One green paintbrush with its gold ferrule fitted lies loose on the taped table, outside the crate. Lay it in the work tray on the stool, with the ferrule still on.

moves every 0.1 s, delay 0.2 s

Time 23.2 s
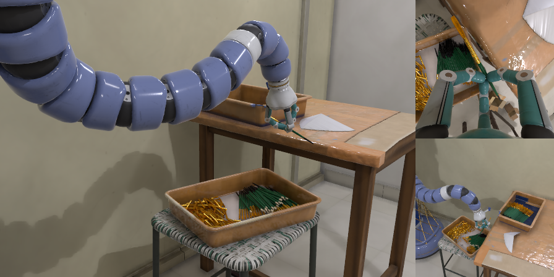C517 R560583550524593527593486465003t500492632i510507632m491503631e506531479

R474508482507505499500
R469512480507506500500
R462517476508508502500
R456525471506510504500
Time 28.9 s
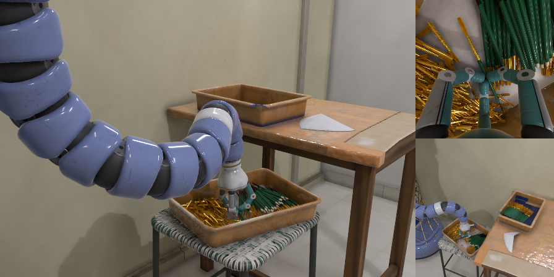C517 R522640523513599505574493433006t500490632i512507632m490504631e498569456

Rt500497500i499499500m499502501
Rt500497500i500499500m498503501
R500497499
R499495499t500497500i502501500m497502501
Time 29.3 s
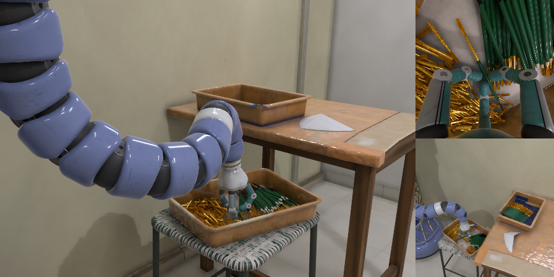C517 R522640523513599505574493433013t500485632i513509632m488506631e498569456

R499488499t500497501i503501501m497502501
R499481499
R498470498502500499500t500487500i512507500m488507500
R496461496504500499500t500483505i517510507m483510507
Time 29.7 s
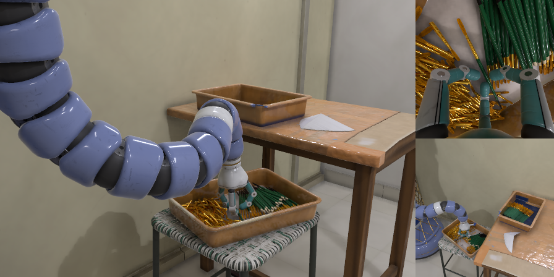C517 R522638523513599505574493433020t500482633i516509632m485509632e499569455

R494452493507501498500t500483506e514475475
R492446489510502497500e515473467
R490445488512502496500e513474461
R489448485513502496500t500497502e510480460
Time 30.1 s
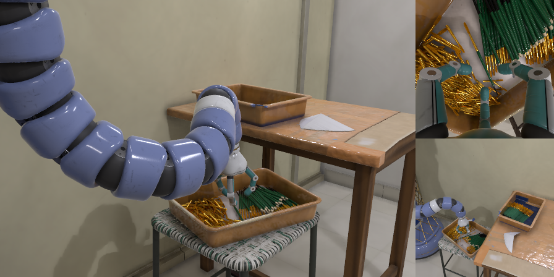C517 R521625522516598511574496432055t500464638i531518639m469518639e501564451

R490455486512502497500t500500501e507486463
R491463488511502497500e505489469
R493474492508501498500t500501499
R496486495
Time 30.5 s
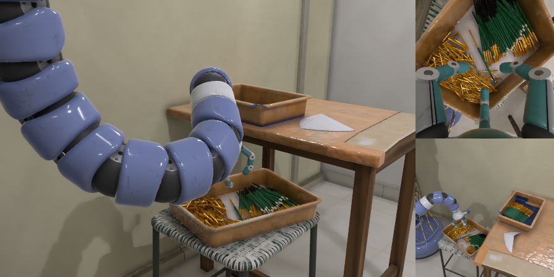C517 R518607518521595525572502430059t500462640i533519639m468519639e505556438

hold
hold
hold
R499499500
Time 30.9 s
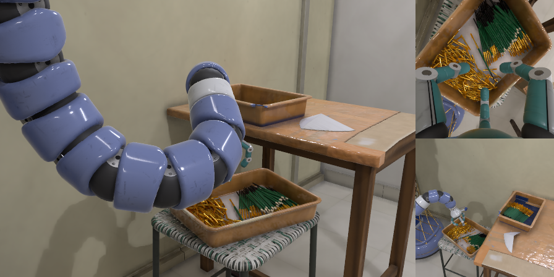C517 R517603516523593529571505430059t500462639i533519639m468519639e506554432

hold
hold
hold
hold
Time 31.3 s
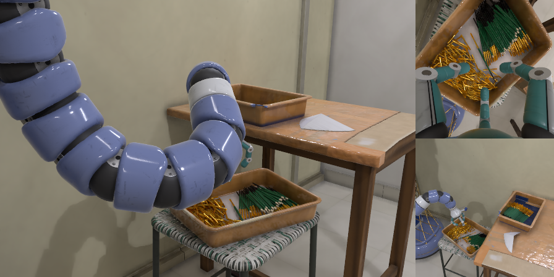C517 R517603516523593529571505430059t500462639i533519639m468519639e506554432

R499499500
hold
hold
hold
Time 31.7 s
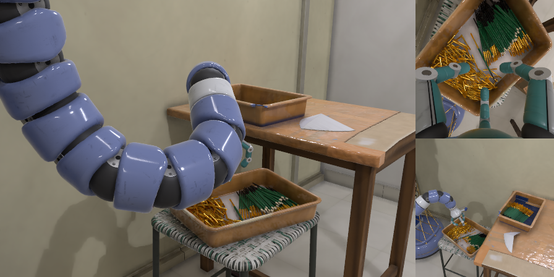C517 R517603516523593529571505430059t500462639i533519639m468519639e506554432

done
